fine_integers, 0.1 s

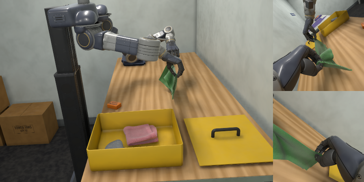R 496 -37 176, 9 0 -100, 100 -1 9, 2, tips 16 44 121, 21 60 125, 4 61 125, -13 56 122, -28 58 110. L 492 183 179, -1 -27 -96, 0 96 -27, 2, tips 18 -41 122, 21 -59 125, 4 -58 125, -12 -53 122, -27 -54 109. Base. Camera 325 -1381 639, -4 93 -38, 100 1 -8
49552,-3691,17592,21820,21667,1037,184,1625,4354,12150,2140,6004,12510,353,6073,12476,-1253,5588,12185,-2781,5789,10953,49242,18342,17872,5,-31062,4344,177,1818,-4146,12217,2086,-5852,12517,366,-5795,12519,-1216,-5273,12168,-2712,-5434,10916,0,0,0

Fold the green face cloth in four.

49227,-4240,18040,21805,21628,1036,0,1713,5478,11683,2025,5001,12190,384,5624,12278,-1254,5648,12185,-2783,5856,10955,49038,18194,18009,18,-31066,4356,0,1732,-5379,11716,2005,-4817,12169,443,-5292,12259,-1216,-5193,12166,-2748,-5479,10917,-6,-1,1
